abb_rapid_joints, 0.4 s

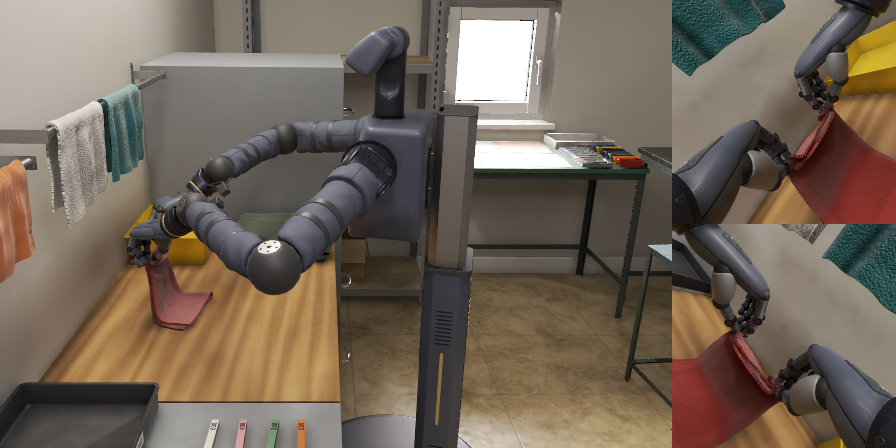R joints 84 13 -94 91 41 -46 56, 581 139 150, 22 20 -95, 71 64 30, 0, tips 14 42 123, 22 56 126, 4 58 126, -13 49 122, -28 51 109. L joints 41 69 -46 120 47 -47 36, 548 267 150, 29 -10 -95, -91 29 -30, 0, tips 16 -45 122, 20 -61 126, 4 -56 125, -13 -51 122, -27 -53 109. Torso joints 669. Base. Camera -168 1533 731, 21 -92 -33, -98 -22 1
T_ROB_R: MoveAbsJ [83.7,12.5,-93.5,90.9,40.8,-45.7,56.5], vmax, fine, tool0;
T_ROB_R: g_MoveTo 0.4;
T_ROB_R: Set_thumb [13.8,41.7,123.0];
T_ROB_R: Set_index [22.0,56.0,126.0];
T_ROB_R: Set_middle [4.2,58.1,126.4];
T_ROB_R: Set_ring [-12.8,49.4,121.7];
T_ROB_R: Set_little [-27.5,51.2,109.4];
T_ROB_L: MoveAbsJ [40.9,69.5,-45.7,120.0,46.8,-47.1,35.9], vmax, fine, tool0;
T_ROB_L: g_MoveTo 0.0;
T_ROB_L: Set_thumb [16.3,-44.7,121.9];
T_ROB_L: Set_index [20.4,-61.1,126.4];
T_ROB_L: Set_middle [3.6,-55.6,125.2];
T_ROB_L: Set_ring [-12.9,-51.1,121.6];
T_ROB_L: Set_little [-27.2,-52.8,109.3];
Set_torso [669.2];
Set_base [0.0,0.0,0.0];

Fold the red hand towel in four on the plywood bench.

T_ROB_R: MoveAbsJ [78.6,9.4,-94.2,80.8,36.1,-38.4,54.8], vmax, fine, tool0;
T_ROB_R: g_MoveTo 0.0;
T_ROB_R: Set_thumb [18.6,64.8,111.9];
T_ROB_R: Set_index [19.6,39.0,118.6];
T_ROB_R: Set_middle [4.6,48.1,121.7];
T_ROB_R: Set_ring [-12.8,48.9,121.6];
T_ROB_R: Set_little [-27.6,51.1,109.4];
T_ROB_L: MoveAbsJ [38.6,64.6,-47.5,111.0,43.1,-40.1,32.3], vmax, fine, tool0;
T_ROB_L: Set_thumb [18.1,-64.3,111.9];
T_ROB_L: Set_index [19.6,-42.6,119.0];
T_ROB_L: Set_middle [4.1,-48.6,121.9];
T_ROB_L: Set_little [-27.1,-52.8,109.3];
